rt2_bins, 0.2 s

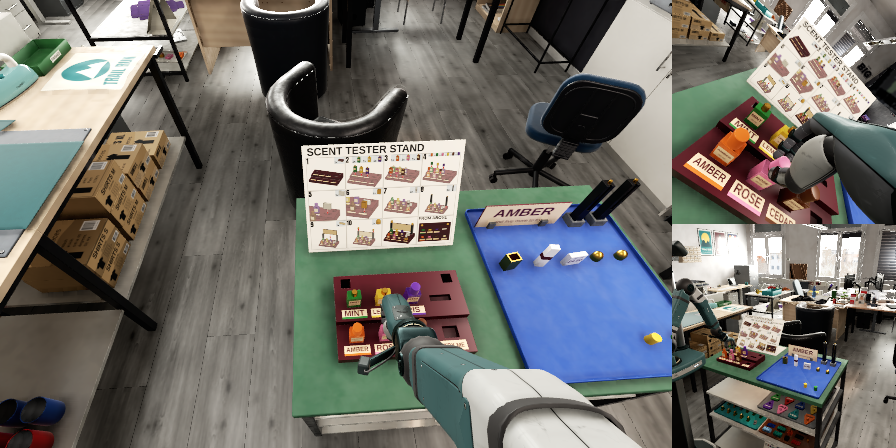R 69 483 99, 1 7 -100, 4 100 7, 11, tips 15 32 124, 22 57 125, 5 60 125. Base. Head 87 53. Camera -56 248 776, 3 61 -80, 100 -5 0

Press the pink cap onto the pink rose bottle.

0 128 128 124 128 128 128 255 128 128 128 128 129 128 128 128 128 128 128 128 128 128
